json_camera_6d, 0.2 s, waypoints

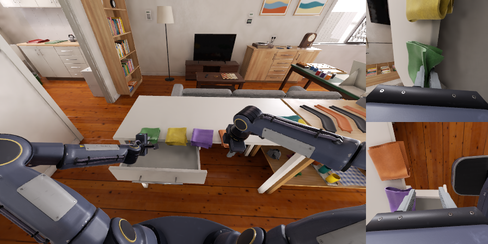R 213 124 573, 2 60 80, -5 80 -60, 56. L -211 105 734, 4 -12 99, -3 99 12, 10. Base. Camera 1427, 0 -75 -66
{"right": {"position": [0.213, 0.124, 0.573], "rotation": [0.999, 0.032, -0.043, -0.052, 0.798, -0.601], "gripper": 0.056}, "left": {"position": [-0.211, 0.105, 0.734], "rotation": [0.999, 0.034, -0.037, -0.030, 0.992, 0.122], "gripper": 0.010}, "base": [0.000, 0.000, 0.000]}

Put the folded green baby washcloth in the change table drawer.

{"right": {"position": [0.213, 0.124, 0.573], "rotation": [0.999, 0.032, -0.043, -0.052, 0.797, -0.601], "gripper": 0.056}, "left": {"position": [-0.211, 0.103, 0.733], "rotation": [0.999, 0.034, -0.038, -0.029, 0.994, 0.107], "gripper": 0.005}, "base": [0.000, 0.000, 0.000]}
